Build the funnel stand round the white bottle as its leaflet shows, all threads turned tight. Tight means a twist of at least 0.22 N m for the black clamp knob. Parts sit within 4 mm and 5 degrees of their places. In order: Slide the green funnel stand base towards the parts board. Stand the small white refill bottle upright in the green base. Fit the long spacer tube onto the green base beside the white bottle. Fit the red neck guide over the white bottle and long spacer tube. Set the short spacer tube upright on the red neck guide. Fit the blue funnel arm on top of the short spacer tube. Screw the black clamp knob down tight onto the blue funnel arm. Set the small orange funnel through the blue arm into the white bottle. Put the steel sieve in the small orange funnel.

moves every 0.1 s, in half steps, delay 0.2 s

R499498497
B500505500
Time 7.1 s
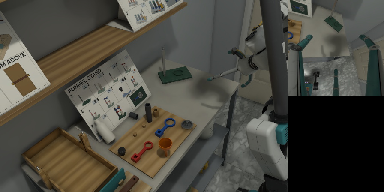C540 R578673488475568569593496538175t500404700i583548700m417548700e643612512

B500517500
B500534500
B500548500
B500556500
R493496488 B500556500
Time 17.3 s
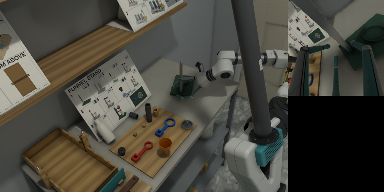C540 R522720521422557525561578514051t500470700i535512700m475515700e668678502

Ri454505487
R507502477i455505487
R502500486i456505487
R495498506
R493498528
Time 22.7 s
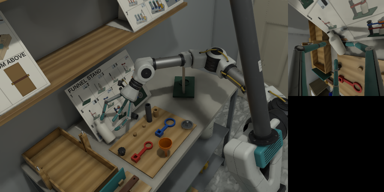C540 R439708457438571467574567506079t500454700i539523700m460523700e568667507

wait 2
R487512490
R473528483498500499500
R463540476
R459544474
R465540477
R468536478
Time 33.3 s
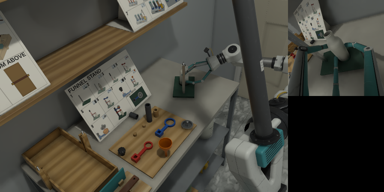C540 R537715545409542497535579551056t500468698i535520699m474515698e677685496

Rt500498500i501501500m498502500
Rt500494500i504502500m494504500
Rt500493501i504503500m492505501
Rt500494501i502502500
Ri499500500m496502501
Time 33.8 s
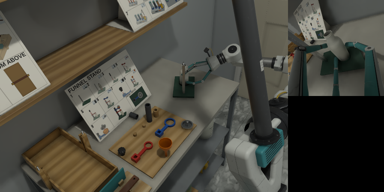C540 R537715545409542497535579551069t500461699i540522699m467519699e677685496

Rt500498500i497498500
R500492500
R503488504
R518480504
R538472500
R559466483500498500500
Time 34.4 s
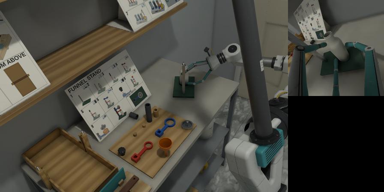C540 R538714546409542497535579551073t500457699i537521699m463521700e677684495

R566462463499496502500
R554464428498492504500
R530470395500490504500t500502500i498499500m502499500
R501480370499488506500t500505500i496498500m505497500
R478488359499486506500i496498500
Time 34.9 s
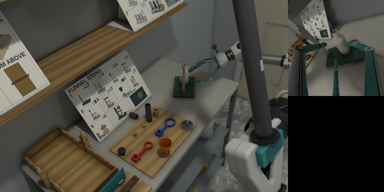C540 R548708537409541494532579551072t500457699i537521699m463521700e686678486

R455494361499484506500t500505500i496498500m505497500
R437498366498484508500t500505500i496497500m504498500
R420502374498484508500t500500501i499500500m501500500
R410504382498484508500t500504500i494496499m507496499
R396506391498484508500t500502500i498499500m501499500
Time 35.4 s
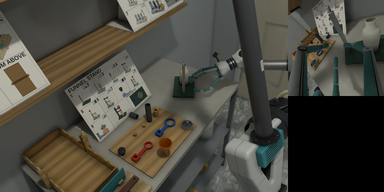C540 R538707508408536484523581554058t500464700i531518699m470517700e688676484

R387506402498484508500t500504499i497498499m504498499
R378506412498484508500t500499500i501501500m498501500
R372506420498484508500t500499500m498501500e389568589
R370506428498484508500
R370508432498484508500
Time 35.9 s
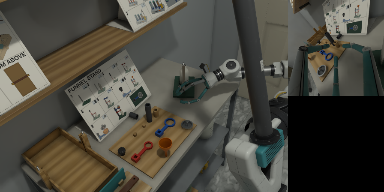C540 R516708490409531474512583555053t500466699i529517699m472516699e673688499

R388508443
R411508454500494504500
R444504469
hold
hold
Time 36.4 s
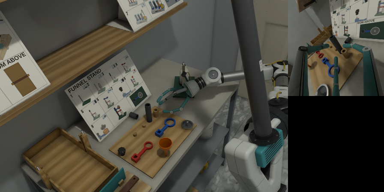C540 R497710481409528468506583555054t500466699i529517699m472516699e652695511

hold
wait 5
R501498498
hold
hold
hold
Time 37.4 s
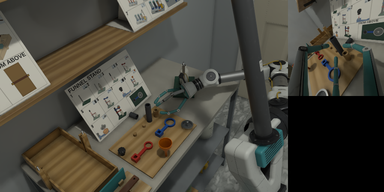C540 R496710480409527468506583555054t500466699i529517699m472516699e651695511

hold
R482504487
R465510481
R449514476
R445514476
R448512478
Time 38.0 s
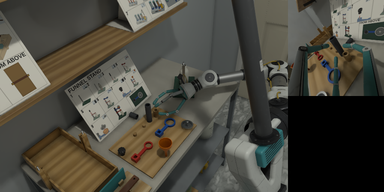C540 R492712479409527468506583555054t500466699i529517699m472516699e646696513

R455510479e451498515
R469508486
R482502491
hold
hold
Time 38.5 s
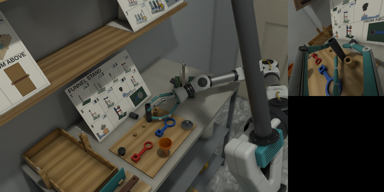C540 R484714476409527468506583555054t500466699i529517699m471516699e638695516

hold
R499498497t500502500i499499500m502499500
Rt500503500i497498500m504498500
Rt500507498i491495498m509495498
R499496497t500501500i500500501m501500500
R499496497t500504500i496498500m504497500
Rt500499501i500500501m500500501
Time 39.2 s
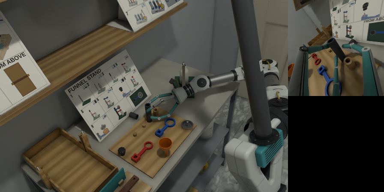C540 R484714476409527468506583555041t500472698i523514698m478513698e637695516

Rt500504501i496498501m503498501
Rt500504501i497498501m503498501
Rt500505500i496497500m504498500
Rt500501500i499500500m501500500
Rt500505498i493496497m506497498
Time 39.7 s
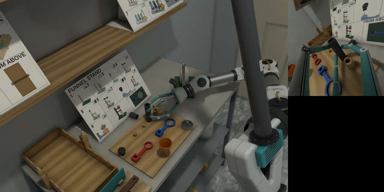C540 R484714476409527468506583555037t500475700i522513700m479511700e637695516

Rt500509497i487493496m511494496
Ri487492496
Ri487492496m508498498
Ri488492497m507501499
Rm507502499
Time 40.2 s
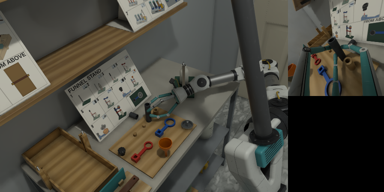C540 R484714476409527468506583555030t500479698i522513700m484507698e637695516

Rm507503499
hold
hold
R500480496
R501460498
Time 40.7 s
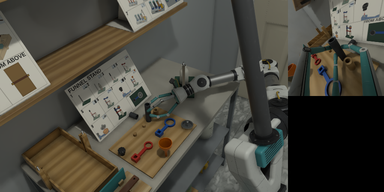C540 R484714476409527468506583555030t500479698i522513700m484508698e637695516

R513440506t500504500i488491496m507503499
R529428518501504498500
R550420535501510498500
R568412548503518499500
R579408557503522499500
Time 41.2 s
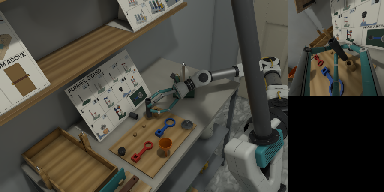C540 R488704479409528470507583555030t500480699i523513700m485509698e641689515

R584408562502526496500t500505498i487493496m507496498
R585408564502528496500
R584410566502530496500
R583410568501532498500i488491496m507500498
R580410569503534499500
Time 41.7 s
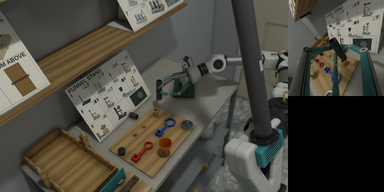C540 R503687493406530486518582554029t500481698i522514700m485506698e659680508

R580410569503536499500t500504499i489490496m507502498
R580410569503540499500
R579410571503542499500
R579412571502544501500
R574422568502540501500
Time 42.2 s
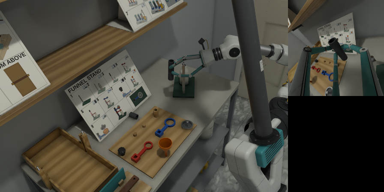C540 R520670509405530510531582549029t500481698i523513700m486507698e672677499

R566434562502534501500
R550458548
R534482531i488489496m507503499
R517494515500506500500
hold
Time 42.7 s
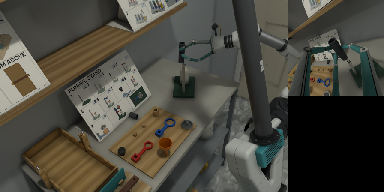C540 R532659522409530529540581542029t500481698i523513700m486507698e677676495

R503498499i486493496m505497498
hold
hold
hold
Rm506501499
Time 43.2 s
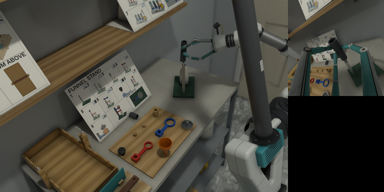C540 R533659523410530531541581541028t500481698i522514700m486505698e678677494

Ri489490497
hold
hold
R497498496500500496500
R495500496496500489500i488490496m506502499
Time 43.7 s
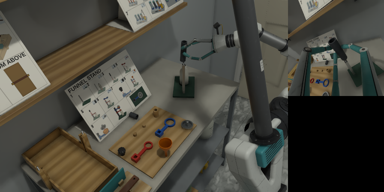C540 R533659523410530531541581541028t500481698i523513700m486506698e678677494

R495502496495500487500
R498506495496500489500
R500510496
R500512496
R500514496
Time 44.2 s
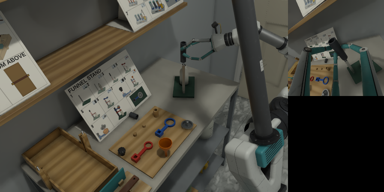C540 R533661523411536530546580540028t500481698i523513700m486506698e675675497

R500514496
R500512496
R499512497
R499512497
R499514497
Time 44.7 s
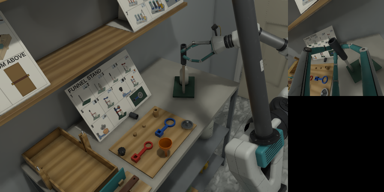C540 R533664523412536530546580540028t500481698i523513700m486506698e677676496

R500512496i488490496m506503499
R500508496
hold
hold
hold
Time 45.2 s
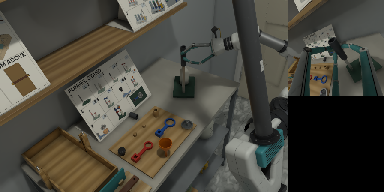C540 R533666523412536530546580539028t500481698i524512700m486506698e677677495

R499500497
R499522497
R499548497
R499578497
R499600497m507504499
R499612497
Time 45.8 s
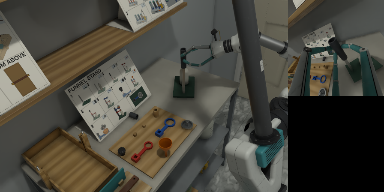C540 R533674523412536530546580540028t500481698i524512700m486506698e679678493

R499618497
R500620496
R500618496
R498612495
R498602495
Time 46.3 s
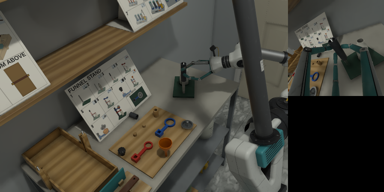C540 R533695523412536530546580540028t500481698i524513700m486506698e684680488

R498580495
R498558495m507505499
R498532495i488490496
Rm507505498
hold
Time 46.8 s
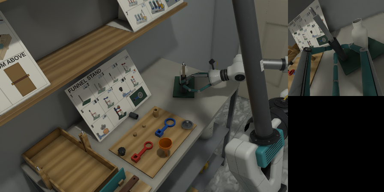C540 R533712523412536530546580540028t500481698i524513700m486506698e685681487

R497500496t500503499
hold
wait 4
R496498498
hold
hold
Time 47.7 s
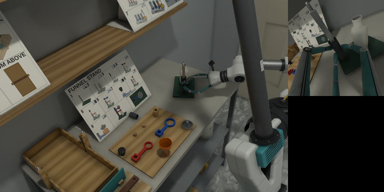C540 R533712523412536530546580540028t500481698i524513700m486506697e685681488

R497498496
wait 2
Rt500502500i490492497m505503500
Rt500501500i497497499m502501500
Rt500499500i501500500m499500500
Rt500499500i501500500m499501500
Rt500498500i502501500m498502500
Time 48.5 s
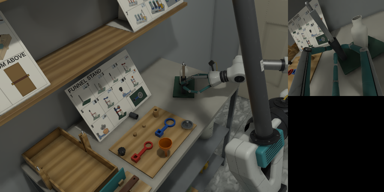C540 R533712523412536530546580540029t500481698i524513700m486506697e685681488

Rt500497500i502501500m497502500
Rt500493500i504502500m493505501
Rt500492501i504502500m490507502
Rt500493501i501501499
Rt500496501i499500499m495504501
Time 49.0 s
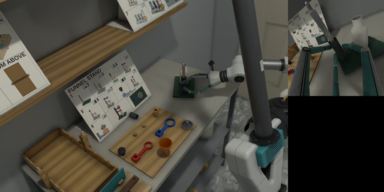C540 R533712523412536530546579540041t500474698i528515700m480510698e685681488

hold
R502496496t500499500
R506494496m499501500
R521488492
R535482481e534504461
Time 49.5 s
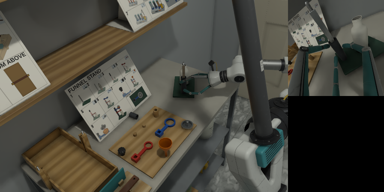C540 R533712523412536530546579540050t500469699i528516699m473515699e685681487

R533478463501498498500
R519480441501498494500
R486484412502494481500
R456488391505492467500
R434490378506490454500
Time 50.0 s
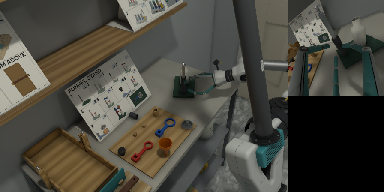C540 R538709516412539529548578540051t500468699i528516699m473516699e689681482

R421492377507488448500
R414492378508486446500e291452649
R411492379507484443500e260432634
R406492381506482445500e243418604
R404492380503482446500e238410569
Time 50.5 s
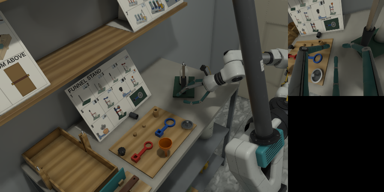C540 R522710490429567523568555549051t500468699i528516699m473516699e657675509

R402492379502480448500
R401494378502480450500
R398494379501478452500
R397494381498478453500
R397494381496478456500
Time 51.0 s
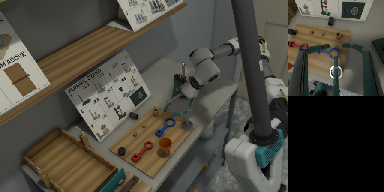C540 R504710467454587515575529559051t500468699i528516699m473516699e606658516

R397492381495478458500e310468428
R397492381495478460500e322474414
R397494381494478462500
R399496382491478463500
R399498382490478464500
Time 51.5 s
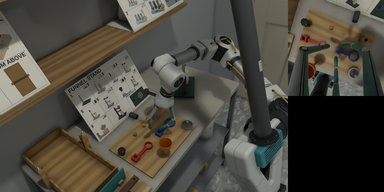C540 R488710446477597508572511568051t500468699i528516699m473516699e566650502

R402502383491482467500
R407504388492484474500
R424512404495488482500
R444518427
R468516456
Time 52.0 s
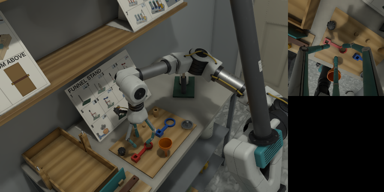C540 R470711423498600501564500577051t500468699i528516699m473516699e539652478

hold
hold
R499498497500500500500
hold
hold
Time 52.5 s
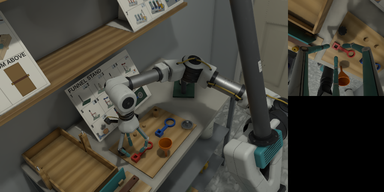C540 R466713418500600500563500578051t500468699i528516699m473516699e535653473

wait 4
R503500499
hold
hold
hold
R501498498
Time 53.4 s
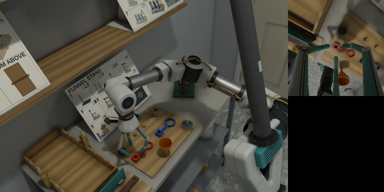C540 R466713418500600500563500578051t500468699i528516699m473516699e535653473

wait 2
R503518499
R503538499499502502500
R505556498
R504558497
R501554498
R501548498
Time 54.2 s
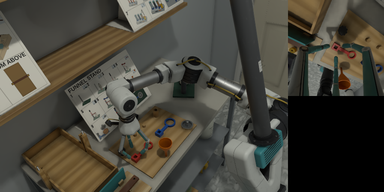C540 R466719418500600500564500577051t500468699i528516699m473516699e535657475

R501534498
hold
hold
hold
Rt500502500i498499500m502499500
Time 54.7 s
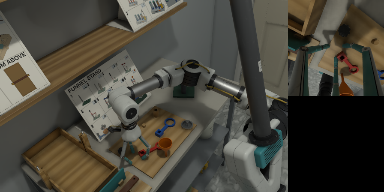C540 R467727418499600500564501577051t500468699i528516699m472516699e535661476

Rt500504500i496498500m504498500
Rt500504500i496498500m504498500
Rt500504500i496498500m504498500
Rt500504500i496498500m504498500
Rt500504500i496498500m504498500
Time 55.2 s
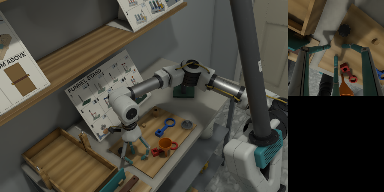C540 R467727418499600500564501577041t500473699i524513699m477513699e535661476

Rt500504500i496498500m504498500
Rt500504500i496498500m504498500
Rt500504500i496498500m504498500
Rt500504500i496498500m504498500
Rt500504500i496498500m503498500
